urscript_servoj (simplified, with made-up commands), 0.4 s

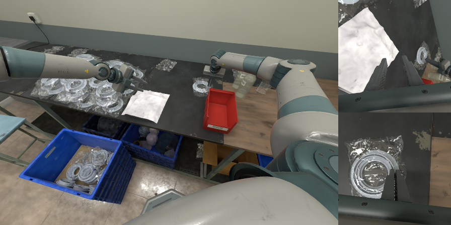R joints 80 58 -93 73 -109 67 62, 717 -595 939, 25 -22 -94, -66 -75 0, 3. L joints 106 16 -125 89 -63 16 77, 719 -97 1062, 28 -66 -70, 24 -66 71, 40. Torso joints 786. Camera 129 -31 1506, 60 -23 -77, -37 -93 0
right: servoj([1.4024, 1.0170, -1.6186, 1.2671, -1.9109, 1.1772, 1.0746])
right: rq_move(249)
left: servoj([1.8473, 0.2756, -2.1732, 1.5459, -1.1005, 0.2769, 1.3425])
left: rq_move(176)
set_torso([0.786])

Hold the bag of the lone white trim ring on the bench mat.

right: servoj([1.3946, 0.9916, -1.5980, 1.2237, -1.8421, 1.1128, 0.7736])
right: rq_move(248)
